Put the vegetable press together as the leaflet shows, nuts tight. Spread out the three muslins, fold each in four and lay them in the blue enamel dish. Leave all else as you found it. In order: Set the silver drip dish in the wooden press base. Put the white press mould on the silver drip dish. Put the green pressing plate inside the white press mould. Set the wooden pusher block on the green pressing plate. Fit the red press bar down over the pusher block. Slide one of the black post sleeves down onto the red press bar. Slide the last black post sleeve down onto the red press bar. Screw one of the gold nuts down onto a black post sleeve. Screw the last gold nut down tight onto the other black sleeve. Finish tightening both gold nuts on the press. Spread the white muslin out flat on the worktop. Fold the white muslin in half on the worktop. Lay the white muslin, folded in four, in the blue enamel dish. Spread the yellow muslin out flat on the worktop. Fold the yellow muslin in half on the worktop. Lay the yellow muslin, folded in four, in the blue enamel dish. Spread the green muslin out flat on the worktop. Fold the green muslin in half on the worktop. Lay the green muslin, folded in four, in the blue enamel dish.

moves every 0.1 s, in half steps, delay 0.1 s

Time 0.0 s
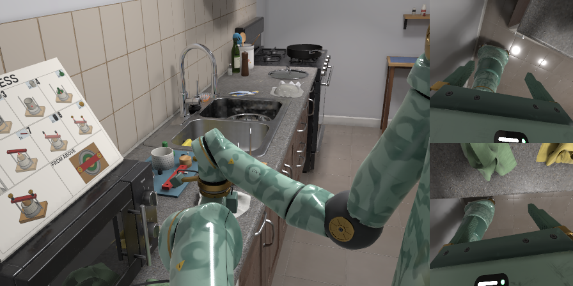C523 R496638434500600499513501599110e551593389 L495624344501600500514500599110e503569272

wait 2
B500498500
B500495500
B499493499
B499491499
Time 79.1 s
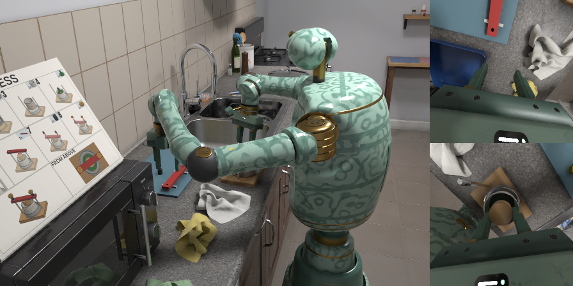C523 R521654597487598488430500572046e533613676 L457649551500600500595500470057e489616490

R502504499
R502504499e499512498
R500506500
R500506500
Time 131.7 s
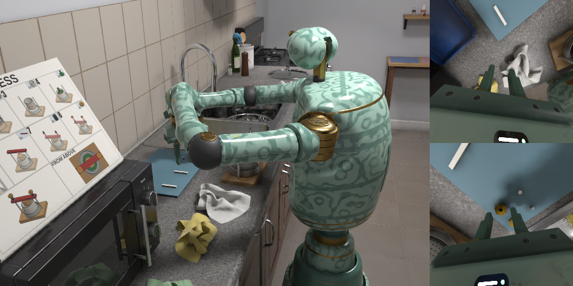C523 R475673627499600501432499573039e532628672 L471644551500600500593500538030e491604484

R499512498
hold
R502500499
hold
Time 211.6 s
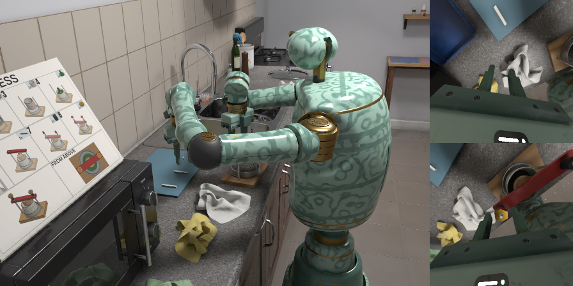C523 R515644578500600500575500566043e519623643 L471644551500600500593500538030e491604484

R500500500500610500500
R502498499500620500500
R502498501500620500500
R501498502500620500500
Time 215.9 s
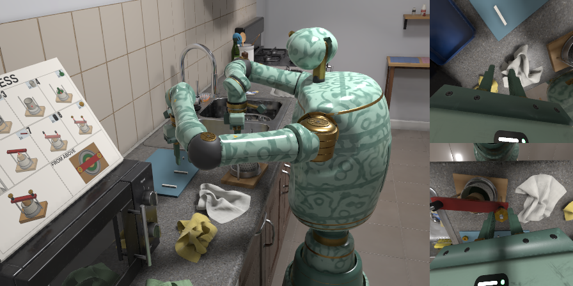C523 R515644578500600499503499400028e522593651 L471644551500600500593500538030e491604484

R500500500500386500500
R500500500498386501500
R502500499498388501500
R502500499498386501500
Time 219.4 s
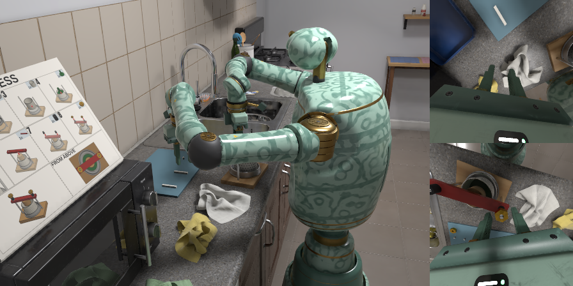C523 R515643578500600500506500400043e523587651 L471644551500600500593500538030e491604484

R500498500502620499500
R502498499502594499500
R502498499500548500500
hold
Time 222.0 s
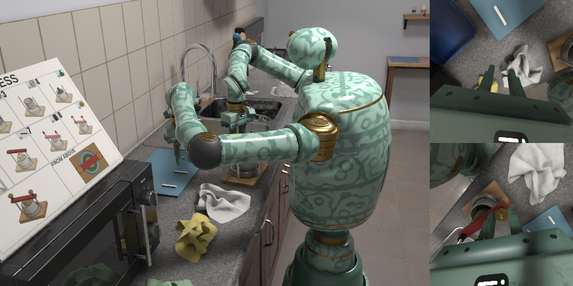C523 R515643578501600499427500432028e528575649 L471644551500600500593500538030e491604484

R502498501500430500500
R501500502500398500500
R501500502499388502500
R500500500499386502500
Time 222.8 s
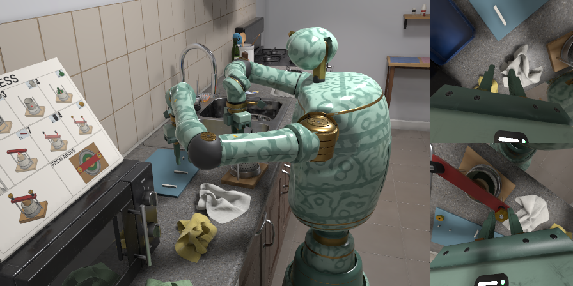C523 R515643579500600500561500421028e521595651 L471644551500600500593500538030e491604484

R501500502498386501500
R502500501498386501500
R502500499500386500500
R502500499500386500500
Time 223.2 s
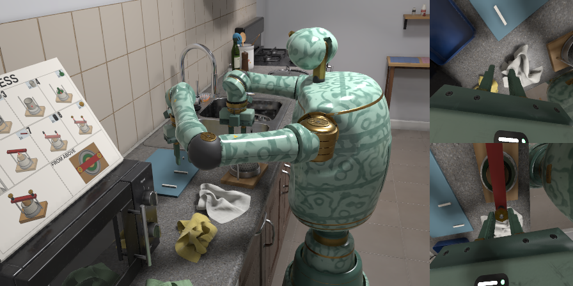C523 R515643579500600500598500483028e520604650 L471644551500600500593500538030e491604484

R502500499498388501500
R502500499498388501500
R502500499500412500500
R502500499500456500500
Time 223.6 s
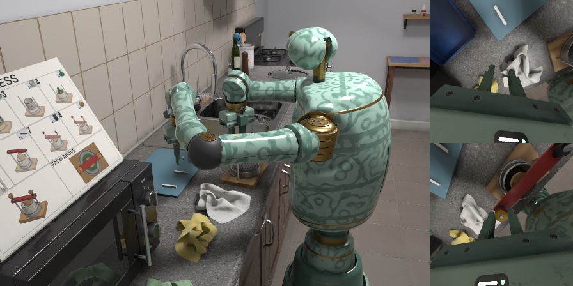C523 R514643579499600500580501560028e519613647 L471644551500600500593500538030e491604484

R502500499500488500500
hold
hold
R502496499500500500500
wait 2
R502498499500500500515
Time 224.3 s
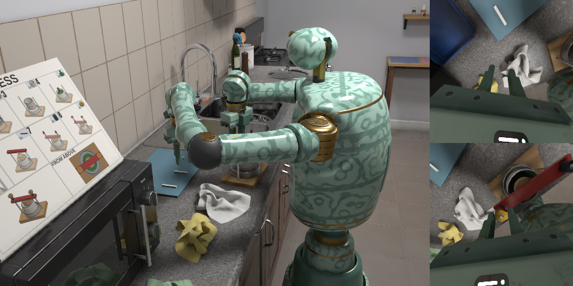C523 R514643578500600500573501568028e519615646 L471644552500600500593500538030e491604484

hold
hold
hold
hold
R500500500500526500500
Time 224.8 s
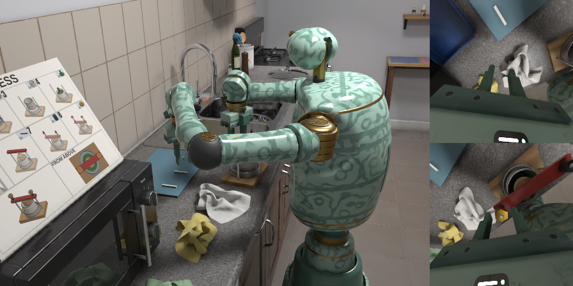C523 R514643578500600500573501568043e519615646 L471644551500600500593500538030e491604484

R502500499500574500500
R502500501500610500500
R502498499500622500500
R502498499500624500500
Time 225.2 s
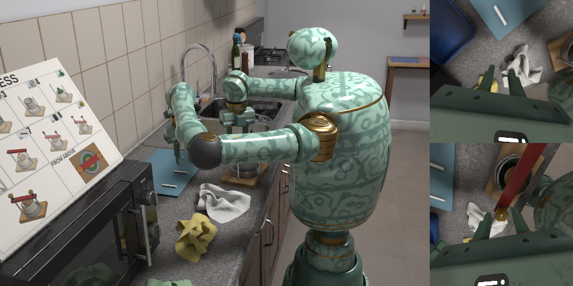C523 R515643578500600500600500506043e519606649 L471644552500600500593500538030e491604484

R502498499500622500500
R502498499499620498500
R500498500499618498500
R500498500500620500500
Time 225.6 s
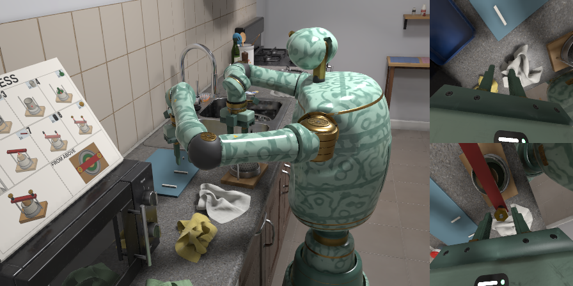C523 R515643578500600500575500434043e521596651 L471644551500600500593500538030e491604484

R502496499500622500500
R502498499500622500500
R502498499499620498500
R502498499499622498500
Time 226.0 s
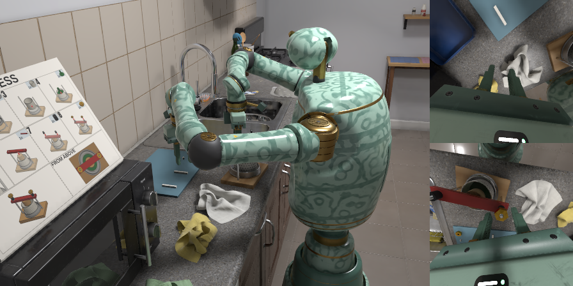C523 R515643579500600500495500400043e525583651 L471644551500600500593500538030e491604484

R502498499501622498500
R502498499501594498500
R501498498500548500500
hold
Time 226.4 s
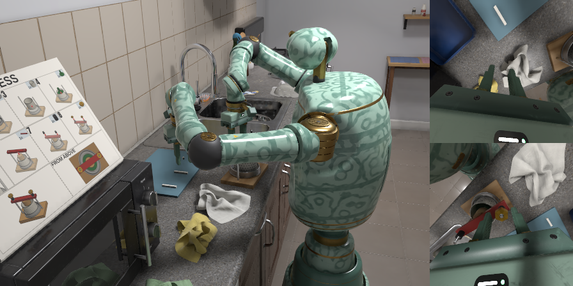C523 R515643578501600500428501431043e529572648 L471644551500600500593500538030e491604484

R501500502
hold
hold
hold
R500498500500500500497
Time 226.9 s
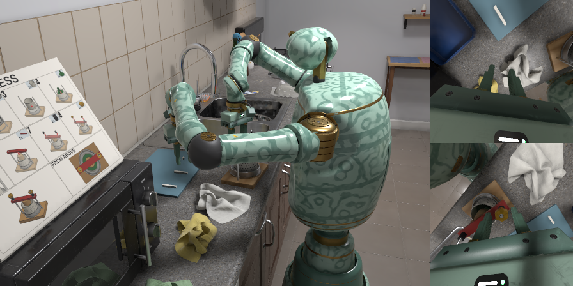C523 R515643578501600499427500432043e530571648 L471644551500600500593500538030e491604484

hold
R502498499500500500497
hold
R502500499500500500497
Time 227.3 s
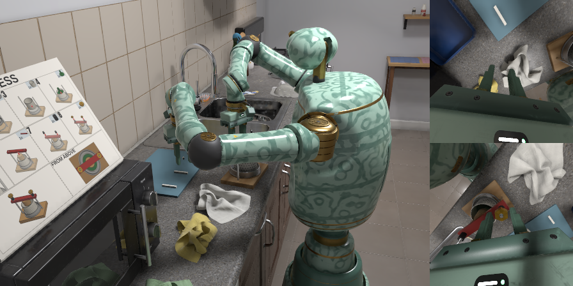C523 R515643578501600499427500432037e530571648 L471644551500600500593500538030e491604484

hold
R500500500500500500497
hold
R502498499500500500497
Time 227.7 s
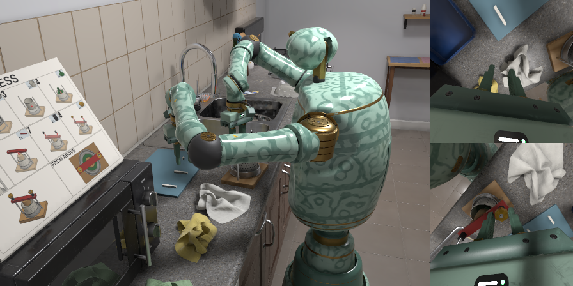C523 R515643578501600499427500432031e530571648 L471644551500600500593500538030e491604484

hold
R502500499500500500497
hold
R502500499500500500497
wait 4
R500500500500478500500
R501500502501442502500
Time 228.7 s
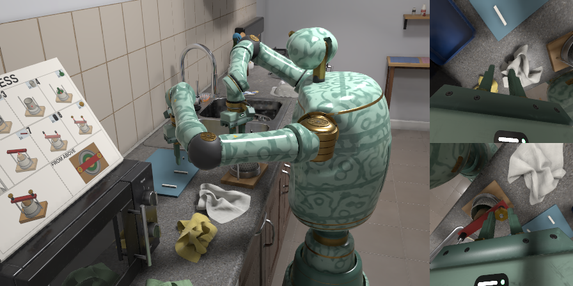C523 R515643578501600499428500431028e530571648 L471644551500600500593500538030e491604484

R501500502501416502500
R500500500500426500500
R500500500500462500500
hold
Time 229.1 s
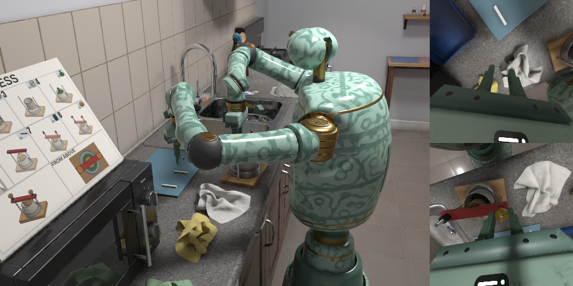C523 R515643578501600500470501405028e527578650 L471644551500600500593500538030e491604484

hold
R500496500500500500500
hold
hold
hold
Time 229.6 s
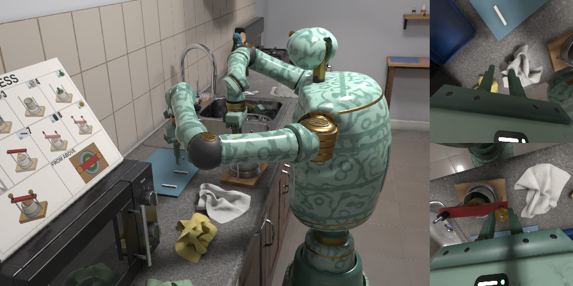C523 R515643578501600500471501404028e526579650 L471644551500600500593500538030e491604484

R502496499
hold
hold
R502496499500500500515
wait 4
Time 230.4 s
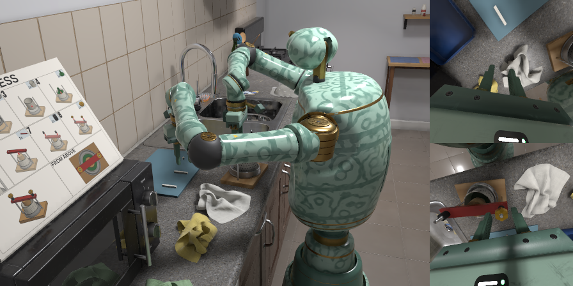C523 R515642578501600500471501404043e526578650 L471644551500600500593500538030e491604484

R502478499
R500460500500502500500
R495462505500514500500
R490476511500526500500
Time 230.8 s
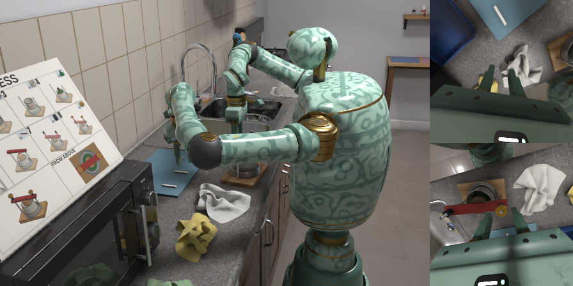C523 R514636579501600500467501405043e528575650 L471644551500600500593500538030e491604484

R478486518501534502500
R467494525501536502500
R461496533500536500500
R456498538500536500500
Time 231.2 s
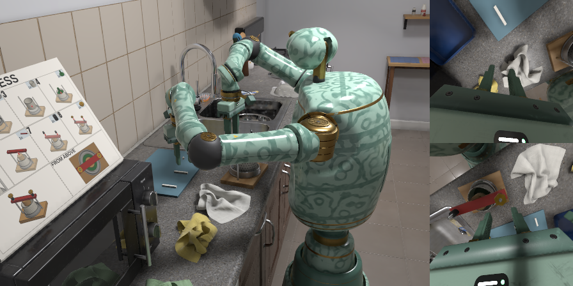C523 R508635584501600500444500417043e531572653 L471644551500600500593500538030e491604484

R459498540501538502500
R464500536501536502500
R471500532501536502500
R477502531500538500500
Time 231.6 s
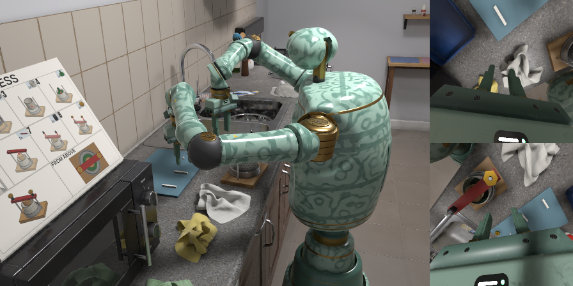C523 R500635592500600500424500435043e533572656 L471644551500600500593500538030e491604484

R481504532500538500500
R484508533500536500500
R486510533500536500500
R488512532502536499500e511492510
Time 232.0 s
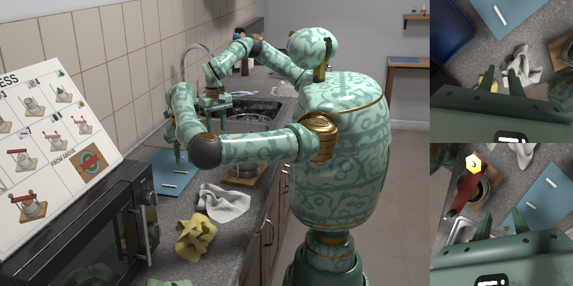C523 R496636598500600500411500455043e534571659 L471644551500600500593500538030e491604484

R488516534502538499500e511492512
R488518532500536500500
R490520534500536500500
R491522536500536500500
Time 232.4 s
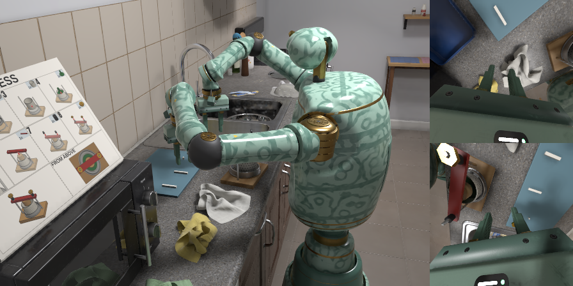C523 R493640605500600500402500481043e536571662 L471644551500600500593500538030e491604484

R491522536500536500500
R491524537500536500500
R489526538501536502500
R490528540502538499500
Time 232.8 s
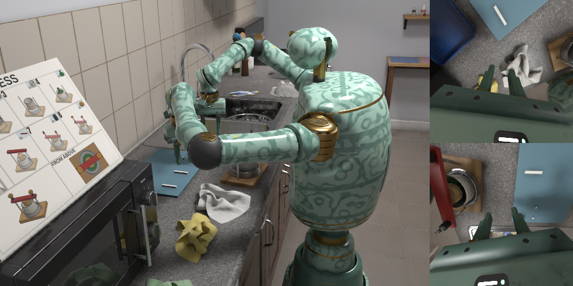C523 R491645613500600500400500508043e538572666 L471644551500600500593500538030e491604484

R489530538500536500500
R485530539500536500500
R486530541500536500500
R483530544500536500500e501522518
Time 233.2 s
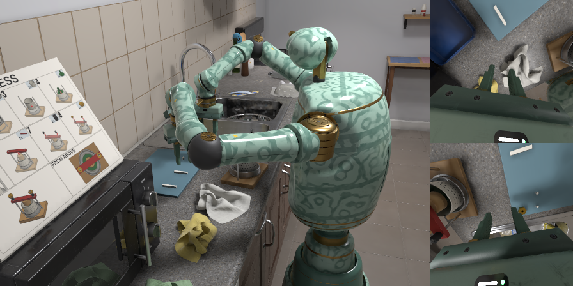C523 R488651621500600500406500535043e538574669 L471644552500600500593500538030e491604484

R481536544500536500500e496530518
R477542547502538499500e495538520
R474546550502538501500e496546524
R473550548501536502500
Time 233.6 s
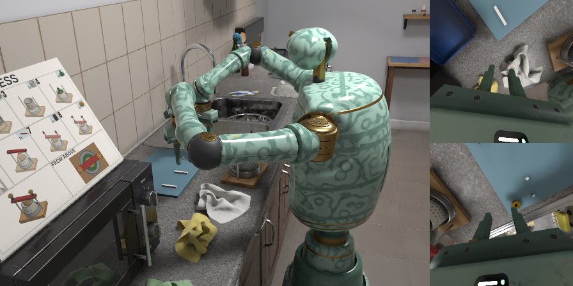C523 R482661632500600500422500562043e538583674 L471644551500600500593500538030e491604484

R478546541500528500500
R483532531500520500500
R492516517
R499504504501504502500
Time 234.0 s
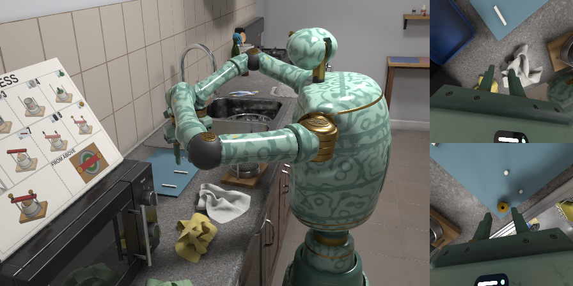C523 R479668639501600500432500574043e537588675 L471644552500600500593500538030e491604484

hold
hold
R502506499
R502514499500498500497
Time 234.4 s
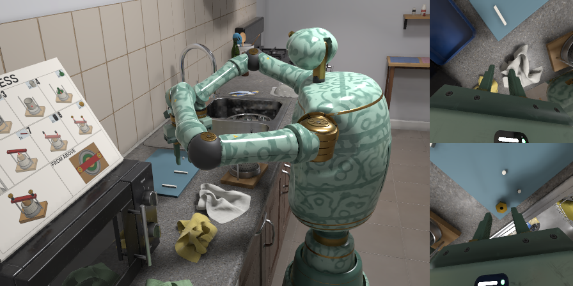C523 R479669639500600500433500574043e537588676 L471644551500600500593500538030e491604484

R502524499
R500530500
R500528500
R502520499500498500500
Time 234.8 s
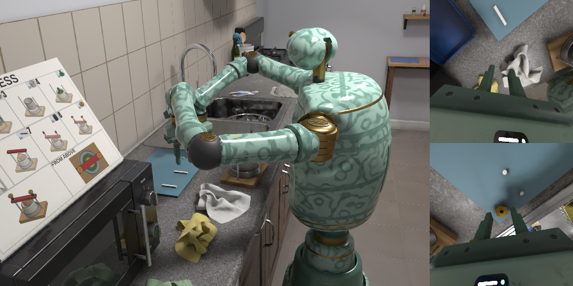C523 R479674639500600500432500574040e536591676 L471644551500600500593500538030e491604484

R502508499
hold
hold
R501500502500500500461
hold
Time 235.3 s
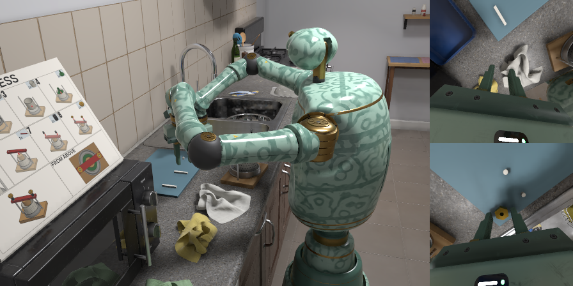C523 R479676639500600500432500573040e535593676 L471644552500600500593500538030e491604484

hold
hold
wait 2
R502492499
R502486499
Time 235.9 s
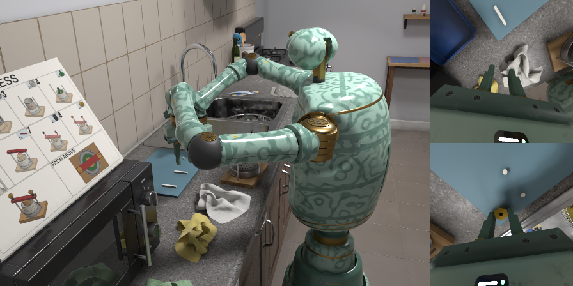C523 R479676639500600500432500573028e535593676 L471644551500600500593500538030e491604484

R501482498
R499482498
R500482500
R500484500
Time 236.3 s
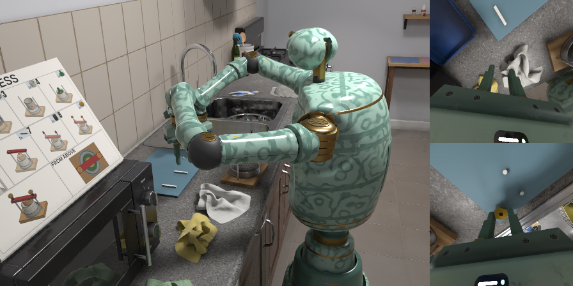C523 R479672639500600500432500573028e536591676 L471644551500600500593500538030e491604484

R502490499
hold
hold
hold
R505482497 L502500501504506501497
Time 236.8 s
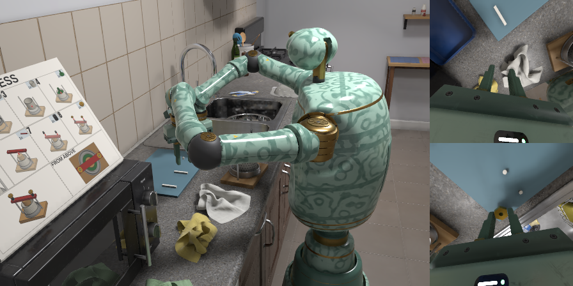C523 R479671639500600500432500573028e536590676 L471644551500600500593500538030e491604484

R509466494 L503502505508514500492
R518446489500498500500e517462502 L507506511513522501500
R525436485500496500500e521454501 L510510516515528500495
R532432481 L516514521517532502500
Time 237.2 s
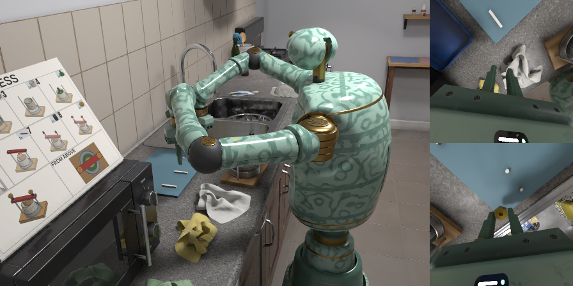C523 R481665638500600500431500573028e538586676 L471645553500600506596498529022e492607482

R538436478 L519516524519532501495
R542440472 L520518528519532501500
R546444471 L522518529516532500497
R552448470 L527520532516532500500
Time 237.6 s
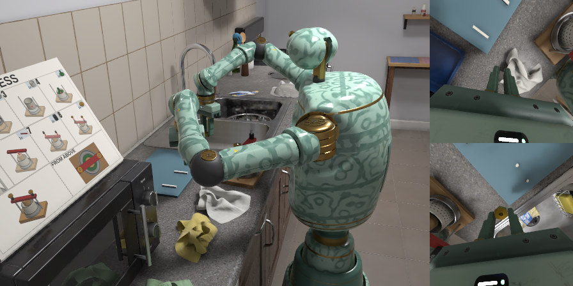C523 R489650633499600500430499572028e545575677 L475649559503598520600497502008e492618482

R553452467 L529522534519532501492
R557458466 L531524533519532501500
R561464463 L533526533518532499500
R563470463 L536526536518530497500
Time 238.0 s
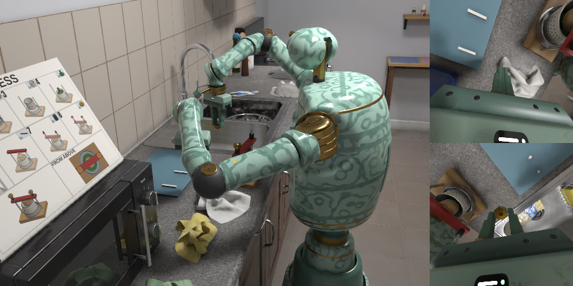C523 R499641627499600500430499572028e550569677 L480653565507595530598498481000e493625482

R565478464e527468491 L543528538517530495500e511556518
R569484463e524468490 L552532540517530494500
R568486461e522472490 L559536543518530491500
R569492463e520476491 L565538545518530491500
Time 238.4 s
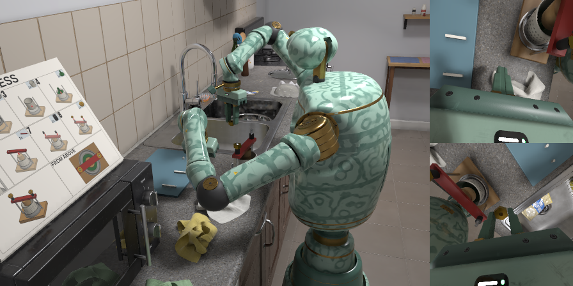C523 R515636618500600500431499572028e557560675 L491661574520589541590499457000e496640487

R568498466 L567540544516528492500
R556504475 L557532537513522493500
R541506483e501500502 L542522526509516496500
R522506490 L522512513
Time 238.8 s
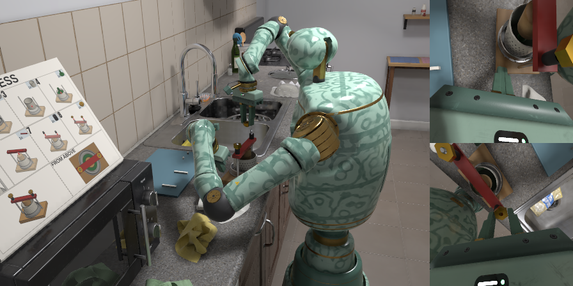C523 R528636612500600501431499572028e559557673 L504668583533583545580500441000e499649493

L507504504502502499500
hold
R500498500
hold
